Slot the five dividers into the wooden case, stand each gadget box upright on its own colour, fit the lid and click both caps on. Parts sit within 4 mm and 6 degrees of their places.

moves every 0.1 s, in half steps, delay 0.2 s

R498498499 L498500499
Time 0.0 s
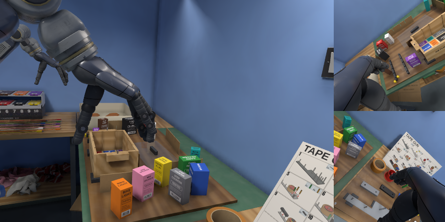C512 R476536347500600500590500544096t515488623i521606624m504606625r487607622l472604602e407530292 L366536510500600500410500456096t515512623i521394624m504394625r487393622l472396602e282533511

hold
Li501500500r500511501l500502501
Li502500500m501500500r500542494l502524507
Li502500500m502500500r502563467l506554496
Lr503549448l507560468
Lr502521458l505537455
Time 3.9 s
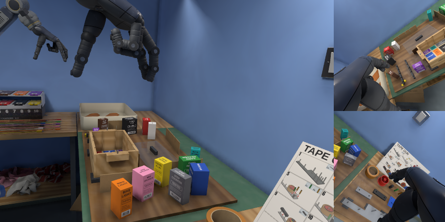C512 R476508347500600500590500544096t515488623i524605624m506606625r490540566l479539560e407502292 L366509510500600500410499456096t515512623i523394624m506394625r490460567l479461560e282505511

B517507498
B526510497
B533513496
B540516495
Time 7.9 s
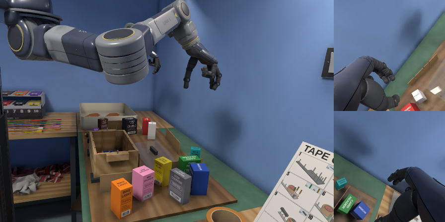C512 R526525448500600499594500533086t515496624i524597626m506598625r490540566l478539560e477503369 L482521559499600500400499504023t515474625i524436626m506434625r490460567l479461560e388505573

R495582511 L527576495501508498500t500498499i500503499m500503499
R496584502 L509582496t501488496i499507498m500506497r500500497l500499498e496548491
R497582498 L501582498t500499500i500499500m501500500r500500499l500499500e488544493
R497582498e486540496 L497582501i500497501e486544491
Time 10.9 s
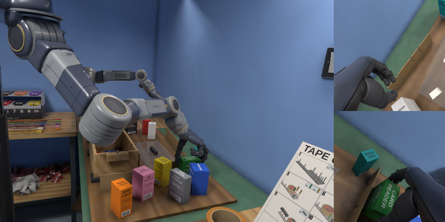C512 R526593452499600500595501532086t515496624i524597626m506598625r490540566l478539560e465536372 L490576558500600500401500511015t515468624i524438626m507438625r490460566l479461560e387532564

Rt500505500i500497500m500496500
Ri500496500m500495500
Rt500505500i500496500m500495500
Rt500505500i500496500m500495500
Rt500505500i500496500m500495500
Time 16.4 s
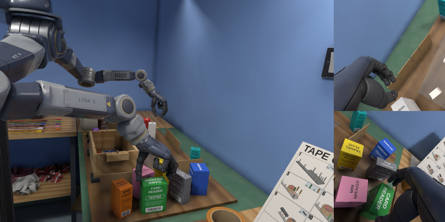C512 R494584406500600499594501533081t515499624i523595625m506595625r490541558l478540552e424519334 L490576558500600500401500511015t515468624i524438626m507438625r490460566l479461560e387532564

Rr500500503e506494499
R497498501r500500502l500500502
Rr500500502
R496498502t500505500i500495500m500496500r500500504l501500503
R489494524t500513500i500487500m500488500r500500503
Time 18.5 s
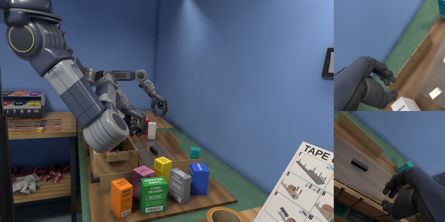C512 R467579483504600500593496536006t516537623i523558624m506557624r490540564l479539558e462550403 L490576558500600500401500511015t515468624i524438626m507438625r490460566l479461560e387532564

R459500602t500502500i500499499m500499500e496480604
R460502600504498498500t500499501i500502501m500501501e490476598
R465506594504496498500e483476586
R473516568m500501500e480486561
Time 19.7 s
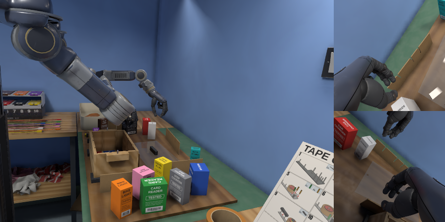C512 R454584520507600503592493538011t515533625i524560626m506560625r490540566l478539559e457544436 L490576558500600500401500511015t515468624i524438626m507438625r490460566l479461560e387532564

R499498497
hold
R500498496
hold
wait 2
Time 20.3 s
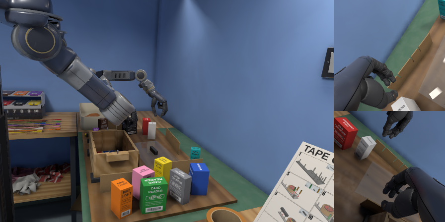C512 R454584520507600503592493538011t515533625i524560626m506560625r490540566l478539559e457544436 L490576558500600500401500511015t515468624i524438626m507438625r490460566l479461560e387532564

R498516496
R498532496
R498536496
R498536499
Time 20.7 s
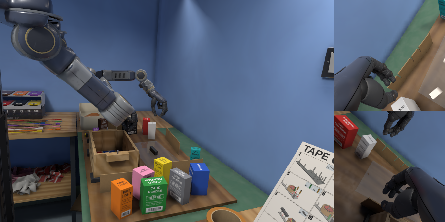C512 R454588519507600502592493538011t515533625i524560626m506560625r490540566l478539559e457546435 L490576558500600500401500511015t515468624i524438626m507438625r490460566l479461560e387532564

R498536499
R499534497
R499534497
R499530497
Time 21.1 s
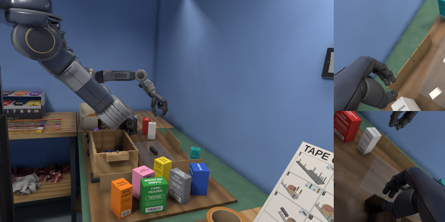C512 R454597520507600502592493538011t515533625i524560626m506560625r490540566l478539559e455548434 L490576558500600500401500511015t515468624i524438626m507438625r490460566l479461560e387532564

R499516497
hold
hold
Rt500506499i500495499m500496500
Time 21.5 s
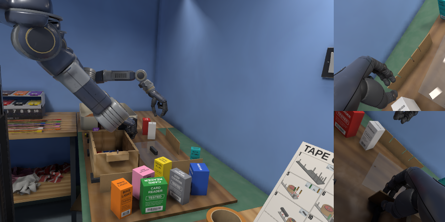C512 R454600520507600503592493538011t515533625i524560626m506560625r490540566l478539559e453549434 L490576558500600500401500511015t515468624i524438626m507438625r490460566l479461560e387532564

Ri500494499
Rt500506500i500494500m500495500
Ri500496500m500495500
Rt500499500i500501500m500495500
Rt500505498i499497499m500498499
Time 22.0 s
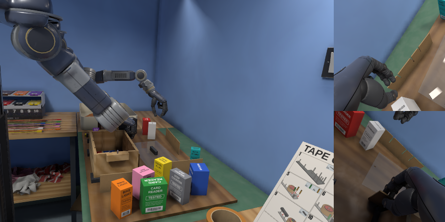C512 R454600520507600503592493538001t515538625i524554626m506554626r490540566l478539559e453549434 L490576558500600500401500511015t515468624i524438626m507438625r490460566l479461560e387532564

Rt501515495i499493498m500496497r500500498l501500498
Rt502523491i498489496m499492495r500500497
R497496498t503523490i497489495m499490494r500500497l501501497
R497474498i497489495m499489494r500500497e511488505
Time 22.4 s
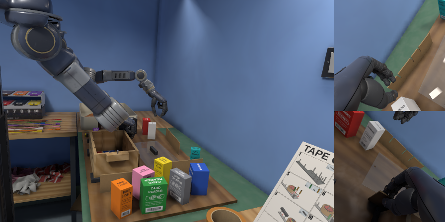C512 R454600520507600502592493538000t515541624i524553625m506554625r490540563l479539557e453549434 L490576558500600500401500511015t515468624i524438626m507438625r490460566l479461560e387532564

R499450497r500500497l501500498
R501426498i498488495r500500497l500500498
R499408497r500500497l500500498
R496400495e522466518
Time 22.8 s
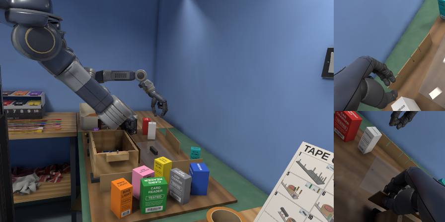C512 R454587520507600503592493538000t515541624i525553625m506554625r490540560l479540554e456546435 L490576558500600500401500511015t515468624i524438626m507438625r490460566l479461560e387532564

R491404492499498502500r500501498l500501498e520464520
R474418474e512478515
R455436455500500500500e503494507
R440464441r499501498l500501499e494508498
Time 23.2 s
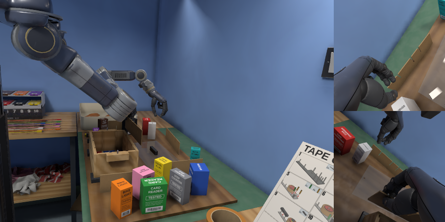C512 R451569517506600503592493539000t515541624i525553625m506554625r490541558l479541552e460540438 L490577558500600500401500511015t515468624i524438626m507438625r490460566l479461560e387532564

R430488435e495506497
R431504437e530454512
R439510443r500502499l500500499e553406529
R456518451498504499500e537418528
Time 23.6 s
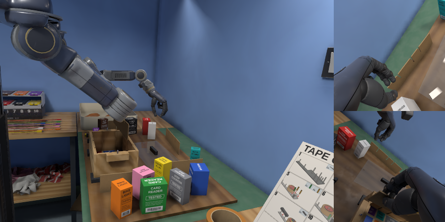C512 R437565504506600504592493539000t515541624i525553625m506554625r490541556l478542551e462537439 L490576558500600500401500511015t515468624i524438626m507438625r490460566l479461560e387532564

R469524464e514456519
R481520478e505482508
hold
R498502496
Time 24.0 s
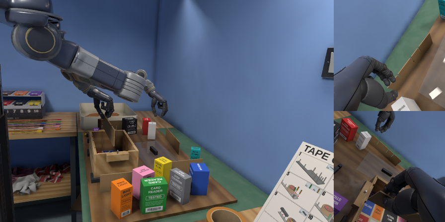C512 R430569497507600503592492538000t515541624i525553625m506554625r490543556l478542551e466526444 L490576558500600500401500511015t515468624i524438626m507438625r490460566l479461560e387532564

hold
Ri496488495m500490495
hold
R499500497
R499506497500504500500
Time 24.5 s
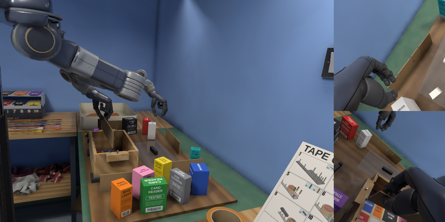C512 R430569496507600503592493538000t515541624i525552625m506554625r490543556l478542551e466526444 L490576558500600500401500511015t515468624i524438626m507438625r490460566l479461560e387532564

R499512497498508499500
R499512497e497496508
R499510497e503486507
R499504497
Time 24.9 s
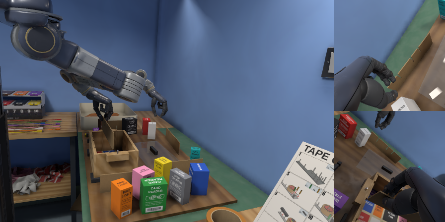C512 R430571496507600502594493535000t515541624i525552625m507554625r490543556l478542551e466526445 L490576558500600500401500511015t515468624i524438626m507438625r490460566l479461560e387532564

hold
hold
R498498496501504498500
R498498496500508496500e495492511
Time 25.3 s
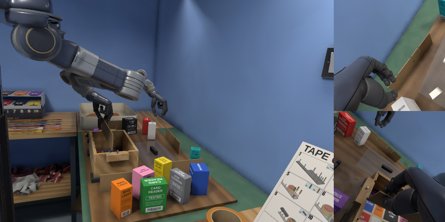C512 R430572496507600502594492534000t515541624i525552625m507554625r490543556l478542551e466525445 L490576558500600500401500511015t515468624i524438626m507438625r490460566l479461560e387532564

Rt504521491i496487494
R498500499500502500500
hold
R499498497
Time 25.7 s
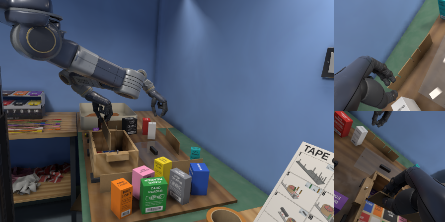C512 R430572496509600501595491531000t516541624i525552625m507554625r490543556l478542551e465524447 L490576558500600500401500511015t515468624i524438626m507438625r490460566l479461560e387532564

hold
R499498497500502500500e502492504
R499502497500506500500e500490507
R499512497e501490506
R499520497e504492500
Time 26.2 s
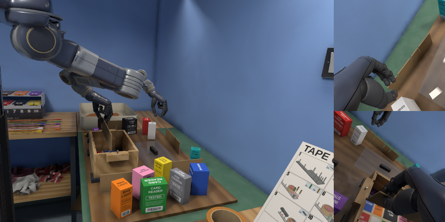C512 R430572496509600501595491530000t516540624i525552625m507554625r490543556l478542551e465523448 L490576558500600500401500511015t515468624i524438626m507438625r490460566l479461560e387533564

R499514497
hold
hold
hold
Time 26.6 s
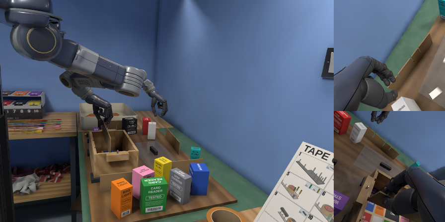C512 R430575496509600501596491528000t516540624i525552625m507554625r490543556l478542551e465522448 L490576558500600500401500511015t515468624i524438626m507438625r490460566l479461560e387532564

R498516496e500492504
R498534496e500486507
R498542499498500499500e496498507
R498542499t505522491i495487494e496512500
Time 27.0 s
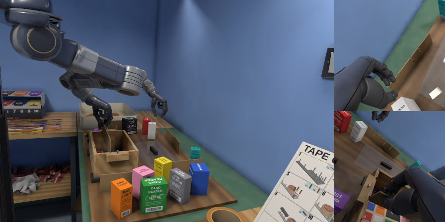C512 R430580496509600501595491528000t516540624i525552625m507554625r490543556l478542551e465521449 L490576558500600500401500511015t515468624i524438626m507438625r490460566l479461560e387532564

R499544497e496518495
R499544497e496516495
R499544497e496516495
R499542497e496516495
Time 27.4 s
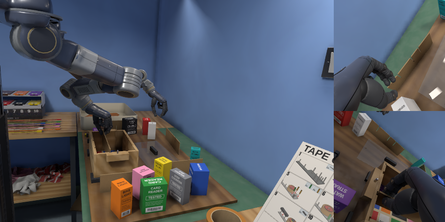C512 R430591496509600500595491529000t516540624i525552625m507554625r490543556l478542551e463524449 L490576558500600500401500511015t515468624i524438626m507438625r490460566l479461560e387532564

R499534497
R499524497
R498512499
hold
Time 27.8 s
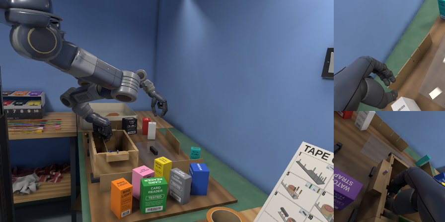C512 R430598496509600500595491528000t516540624i525552625m507554625r490543556l478542551e462527448 L490576558500600500401500511015t515468624i524438626m507438625r490460566l479461560e387532564

R498500496
hold
Rt504517494i496490496m499492496 L502498497
Rt501506498i498497499m500497499 L514492485499492497500
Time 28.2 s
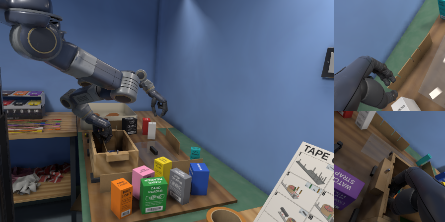C512 R430598496509600500595491528000t516540624i525552625m507554625r490543556l478542551e462528448 L490576558500600500401500511015t515468624i524438626m507438625r490460566l479461560e387532564

R499498497t500499500i500501500m500501500 L529488473500484496500
R499498497t500498500i501502500m500502500 L548494457500474496500
R499494497t500497500i501503500m500503500 L565502446502464494500
R499472497t500496500i501504500m500504500 L569514444502462494500e566502471
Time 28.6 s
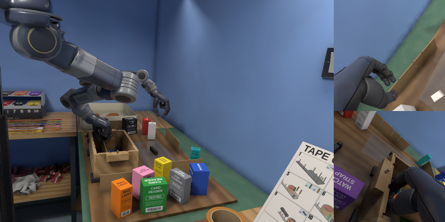C512 R430597496509600500595491529002t516538625i525554625m507556626r490543556l478542551e462528448 L499575552503600500400503495015t515468624i524438626m507438625r490460566l479461560e392533562

R499446497t500494500i500507500m500505500r500498504l501499504 L561524449500468493500e562504466
R505422496500498500500i499506500l500499503 L539532465502478494500
R515410491500496500500i498504500r500498507l501498505e534438495 L516536482502488497500
R545426477501492503500m499501500r500500504l500499503e555420469 L504522493
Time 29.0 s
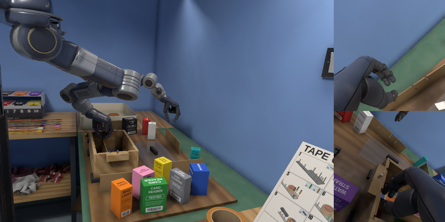C512 R430587496509600500595491529013t515533625i525560625m507561626r490541559l478541553e464523448 L510581543506600502403506475015t515468624i524438626m507438625r490460566l479461560e404534555

R576452463501486503500r500500504l500500503e572426427
R593474454499482502500l500500503e573442395 L499498497500500500500
R597488452499482502500r500500502l501500502
R597496452501482503500r500500502
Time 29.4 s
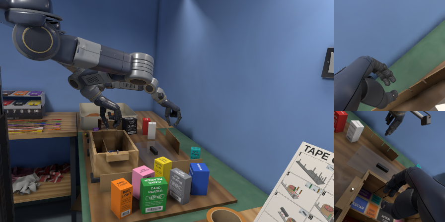C512 R448575488507600501591493540015t516532625i524562625m506562626r490541564l478539558e478508434 L511584542507600502404507474015t515468624i524438626m507438625r490460566l479461560e405535554

R597498452501482503500l501500501
R597498452499482502500r500499501
R595500454499482502500
R597500455501482503500e491452388
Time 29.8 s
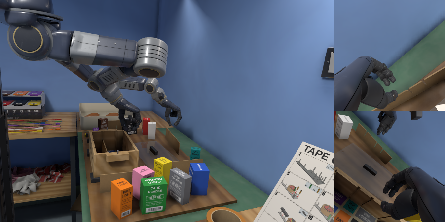C512 R467574479505600501586495551015t516532625i524562625m506562626r490541566l479539559e486499405 L511583542507600502404507474015t515468624i524438626m507438625r490460566l479461560e405535554

R598498453501482503500e482450401
R597498452499482502500e478450422
R594500456499482502500e479450444
R593500457501482503500e480446464
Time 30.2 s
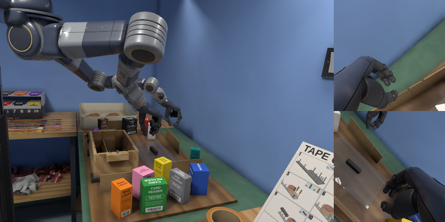C512 R489575468503600501578497563015t516532625i524562625m506562626r490540566l479539559e482488383 L511584542507600502404507474015t515468624i524438626m507438625r490460566l479461560e405535554

R592498456501482503500
R580498463500484500500e489458498
R566498471500486500500e495476504
R558500473499488502500e499484509
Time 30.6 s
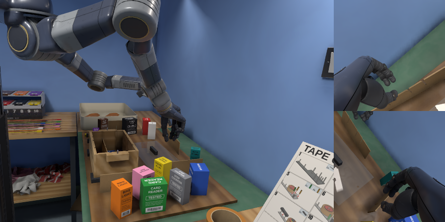C512 R510575459501600500569499572015t516532625i524562625m506562626r490540566l479539559e479476378 L511583542507600502404507474015t515468624i524438626m507438625r490460566l479461560e405535554

R551504475500490500500e501504498
R540506482501492498500e502532482
R520506491e502534482
R503502495500498500500e502518494
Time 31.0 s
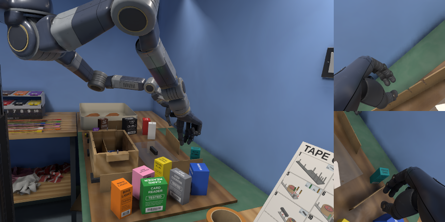C512 R522576454500600501563499577015t516532625i524562625m506562626r490540566l479539559e478477377 L511583542507600502404507474015t515468624i524438626m507438625r490460566l479461560e405535554

hold
hold
hold
hold
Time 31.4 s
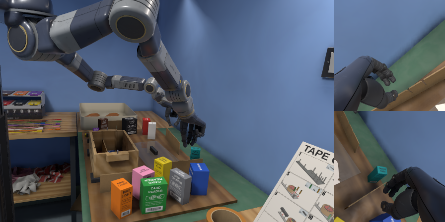C512 R522576453500600501563499578015t516532625i524562625m506562626r490540566l479539559e478479375 L511583542507600502404507474015t515468624i524438626m507438625r490460566l479461560e405535554

R496500502
R494500501
hold
hold
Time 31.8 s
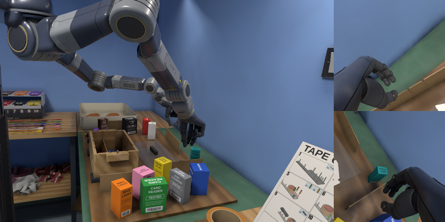C512 R522576454500600501563499578015t516532625i524562625m506562626r490540566l479539559e478479376 L511583542507600502404507474015t515468624i524438626m507438625r490460566l479461560e405535554

R497500501
hold
L498512499
L499534502
L499550502
L497554501
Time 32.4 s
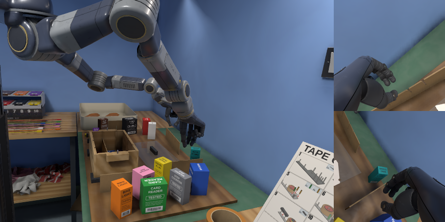C512 R522577454500600500563499578015t516532625i524562625m506562626r490540566l479539559e478479376 L511587542507600502404507474015t515468624i524438626m507438625r490460566l479461560e405537553

L498548499
L498542499e505506489
L497528501
hold
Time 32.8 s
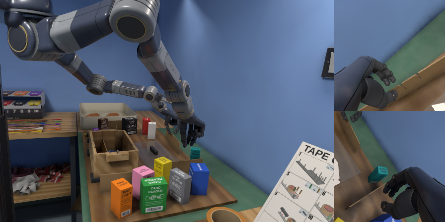C512 R522577454500600500563499578015t516532625i524562625m506562626r490540566l479539559e478479376 L511597542507600502404507474015t515468624i524438626m507438625r490460566l479461560e405540550

L497500498
hold
hold
Lt500495500i500505500m500505500
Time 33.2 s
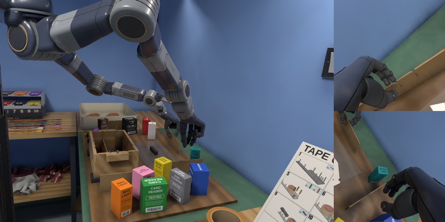C512 R522577454500600500563499578015t516532625i524562625m506562626r490540566l479539559e478479376 L511600543507600502404507474015t515468624i524438626m507438625r490460566l479461560e405540550

hold
Lt500495500i500506500m500505500
Lt500496500i500506500m500505500
Lt500496500i500506500m500505500
Lt500496500i500505500m499505500
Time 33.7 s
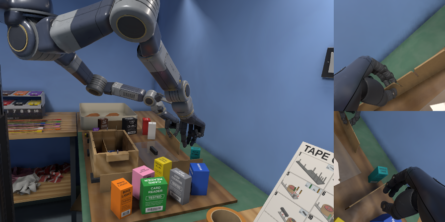C512 R522577454500600500563499578015t516532625i524562625m506562626r490540566l479539559e478479376 L511600543507600502404507474004t515463624i524444626m507443625r490460566l479461560e405540550

L497484501t500497499i499503499m499501499
L497460501t501491497i499504498m499503498r500500498l500500498
L497430501t501486494i498506496m500505496r500500497
L498406499t502484494i499503498m500506497r500500497l501500497e507466523
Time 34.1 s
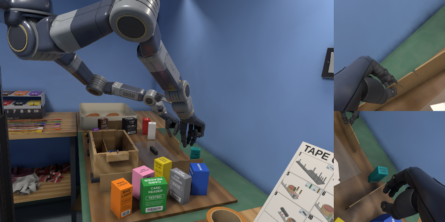C512 R522577454500600500563499578015t516532625i524562625m506562626r490540566l479539559e478479376 L511597543507600502404507474000t515462625i523449626m506446626r490460566l479461560e404539551

L493398493500508500500t502484494i499507497m500508497r500500497e506460528
L483400482500522500500t502485495i498508497m499508497r500500497l501499498e496462528
L473420471499536502500i498509497r500500497l501499498e487470527
L464448463499550502500e481482523
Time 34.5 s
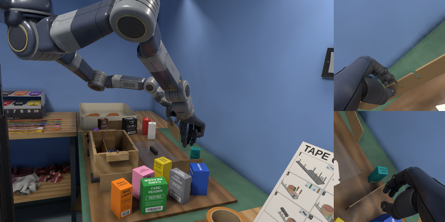C512 R522576454500600501563499578015t516532625i524562625m506562626r490540566l479539559e478479376 L509574541507600502402507481000t515460624i524448626m507447625r490460561l479460556e404532557

L460474458500558500500r500499497l500500498e475492517
L460490455498560499500
L460498455500562500500r500499497l500500498
L460500455500562500500
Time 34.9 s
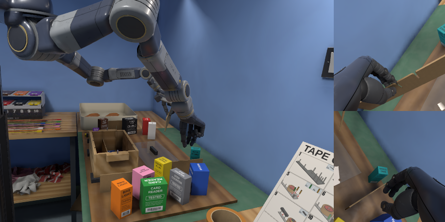C512 R522576454500600500563499578015t516532625i524562625m506562626r490540566l479539559e478479376 L502567533507600499402507517000t515461624i524448626m506447625r490459559l479460554e398530561

L460500455499560502500
L458500454499560502500r499499499l500499499
L458500454500560500500e512498496
L460500455500560500500e517494496
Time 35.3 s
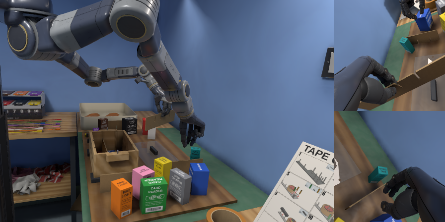C512 R522577454500600500563499578015t516532625i524562625m506562626r490540566l479539559e478479376 L493567523505600496420507560000t515461624i524448626m506447625r490459557l479460552e398531561

L460500455500562500500
L460500455500562500500
L460500455500560500500
L460500455500560500500
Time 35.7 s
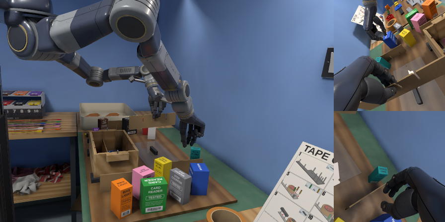C512 R522577454500600500563499578015t516532625i524562625m506562626r490540566l479539559e478479376 L483567512503600494461507592000t515461624i524448626m506447625r490458556l478459551e402530559

L459500453500560500500e538486484
L461500454499560502500e541482483
L460498455502560501500
L460498455500560500500
